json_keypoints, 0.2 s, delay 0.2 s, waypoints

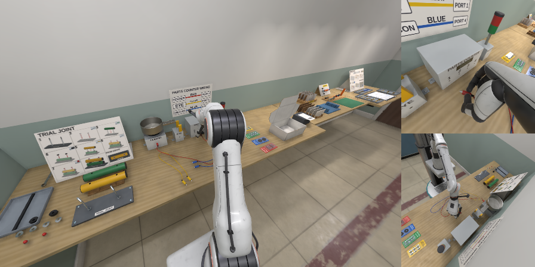R 747 -235 70, 22 29 -93, 43 -89 -17, 0, tips 24 52 154, 26 79 156, 9 64 89, -14 61 79, -31 60 72. Base. Camera 20 117 707, 71 -35 -61, -44 -90 0
{"arm": {"points": [719.7, -269.4, 181.8, 742.4, -225.7, 72.0, 751.0, -243.4, 68.5], "thumb": [24.2, 52.1, 154.3], "index": [26.0, 78.9, 156.1], "middle": [9.2, 64.0, 88.6], "ring": [-14.5, 60.9, 79.1], "little": [-31.4, 59.8, 71.6]}, "base": [0.0, 0.0, 0.000]}

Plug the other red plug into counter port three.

{"arm": {"points": [714.4, -306.3, 174.9, 748.5, -280.3, 62.4, 751.8, -300.8, 60.6], "thumb": [25.3, 63.5, 149.3], "index": [28.0, 68.4, 150.2], "middle": [9.2, 63.6, 89.1], "ring": [-14.2, 60.7, 79.3], "little": [-30.3, 58.8, 73.0]}, "base": [-0.2, -0.2, 0.000]}
